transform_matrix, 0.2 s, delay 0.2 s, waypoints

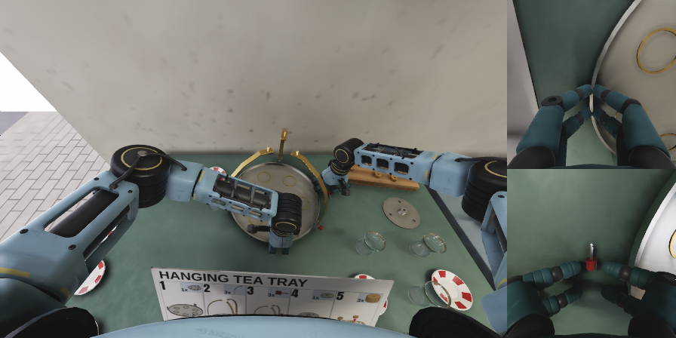R 518 -289 -3, 0 0 -100, -11 99 0, 23, tips 19 -20 109, 19 20 109, -19 20 109, -19 -20 109. L 312 -76 19, 0 0 -100, 100 -3 0, 0, tips 19 7 130, 19 -6 131, -19 -6 130, -19 8 131. Base. Head 0 52. Camera 130 -2 634, 61 0 -79, 0 -100 0
right matrix: -0.994 -0.112 0.001 0.518 -0.112 0.994 0.003 -0.289 -0.001 0.003 -1.000 -0.003; gripper: 0.023; thumb: 0.019 -0.020 0.109; index: 0.019 0.020 0.109; middle: -0.019 0.020 0.109; ring: -0.019 -0.020 0.109
left matrix: 0.028 1.000 0.000 0.312 1.000 -0.028 0.005 -0.076 0.005 0.000 -1.000 0.019; gripper: 0.000; thumb: 0.019 0.007 0.130; index: 0.019 -0.006 0.131; middle: -0.019 -0.006 0.130; ring: -0.019 0.008 0.131
base: 0.000 0.000 0.000
head: -0.001 0.909

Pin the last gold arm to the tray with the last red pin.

right matrix: -0.994 -0.112 -0.005 0.518 -0.112 0.994 0.002 -0.289 0.005 0.003 -1.000 -0.004
left matrix: 0.036 0.999 0.000 0.312 0.999 -0.036 0.005 -0.076 0.005 0.000 -1.000 0.021; thumb: 0.019 -0.015 0.117; index: 0.018 0.033 0.096; middle: -0.020 0.025 0.108; ring: -0.020 -0.028 0.103
head: 0.001 0.917
